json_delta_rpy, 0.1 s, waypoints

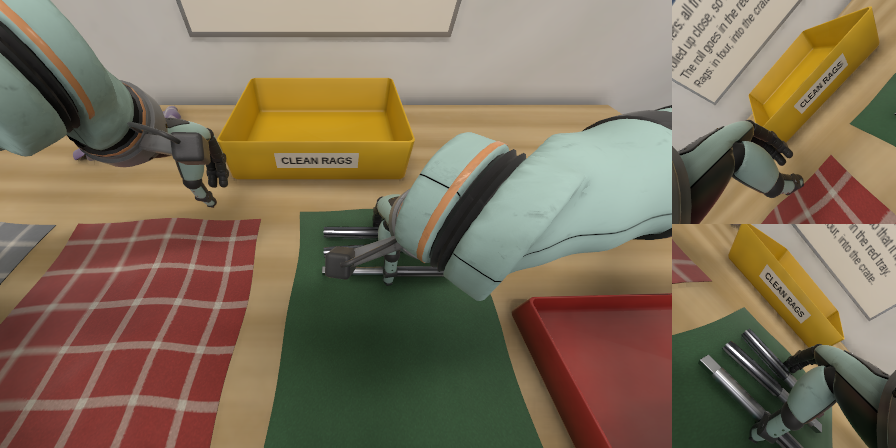R 473 -65 17, 0 0 -100, 100 0 0, 80, tips 13 -6 104, 18 85 105, 3 89 105. L 524 160 78, 0 0 -100, -100 -1 0, 23, tips 12 -21 105, 18 -57 106, 3 -57 105. Base. Head 0 28. Camera 286 1 297, 63 0 -77, 0 -100 0

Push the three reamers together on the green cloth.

{"right": {"position": {"x": -1.4, "y": 0.1, "z": -0.3}, "rotation": {"roll": 0.0, "pitch": 0.3, "yaw": 0.0}, "grip": 0.81, "thumb": {"thumb_x": -0.1, "thumb_y": 11.8, "thumb_z": 0.3}, "index": {"index_x": 0.1, "index_y": -5.1, "index_z": 0.3}, "middle": {"middle_x": -0.2, "middle_y": -0.2, "middle_z": 0.2}}, "left": {"position": {"x": -0.2, "y": -0.7, "z": 0.3}, "thumb": {"thumb_x": 0.2, "thumb_y": 0.4, "thumb_z": -0.9}, "index": {"index_x": -0.1, "index_y": -0.6, "index_z": 0.0}, "middle": {"middle_x": 0.1, "middle_y": 0.4, "middle_z": -0.1}}, "base": {"forward": 0.0, "left": 0.1, "turn_left": 0.0}}
